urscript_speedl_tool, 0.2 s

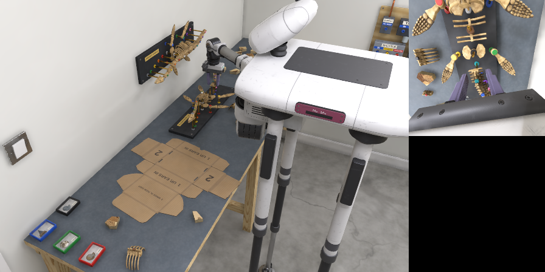R 40 951 1774, 0 100 0, -93 0 36, 40. Base. Camera 1062, -1 60 80, 100 1 0

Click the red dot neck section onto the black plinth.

speedl(in_tool([0.000, 0.000, -0.017, 0.00, 0.00, 0.00]), a=5)
rq_move(150)
set_base([0.000, 0.000, 0.00])
